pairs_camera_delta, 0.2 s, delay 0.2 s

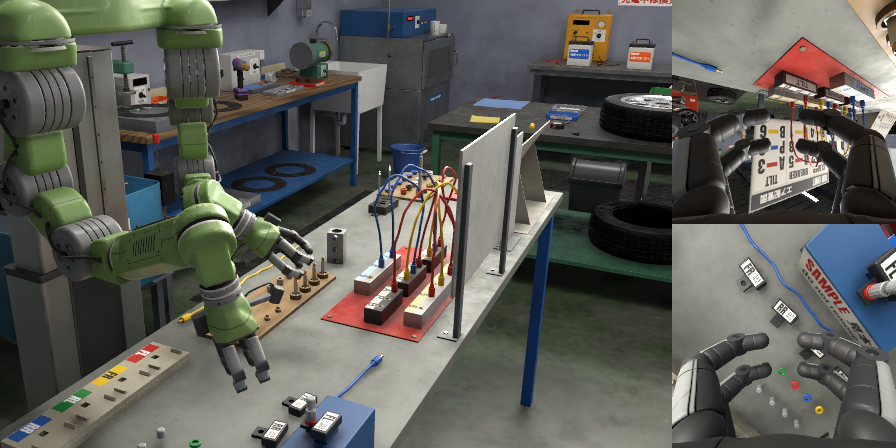R -141 241 1106, 19 89 41, 40 31 -86, 27, tips 19 -22 130, 18 21 131, -18 22 130, -18 -22 131. L -57 84 1481, 81 51 29, -13 -33 93, 28, tips 19 22 130, 18 -22 130, -18 -22 131, -18 21 131. Base. Camera 720, 1 -94 -34

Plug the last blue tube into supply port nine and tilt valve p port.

R: position x=-1 y=-1 z=+1 rotation rx=-0.1 ry=+0.0 rz=+0.0 thumb thumb_x=+0 thumb_y=+0 thumb_z=+0 index index_x=+0 index_y=+0 index_z=+0 middle middle_x=+0 middle_y=+0 middle_z=+0 ring ring_x=+0 ring_y=-1 ring_z=+0 | L: position x=-1 y=-1 z=+1 rotation rx=-0.1 ry=+0.0 rz=+0.0 thumb thumb_x=+0 thumb_y=+0 thumb_z=+0 index index_x=+0 index_y=+0 index_z=+0 middle middle_x=+0 middle_y=+0 middle_z=+0 ring ring_x=+0 ring_y=+0 ring_z=+0 | base forward=+10 left=-73 turn_left=-0.1
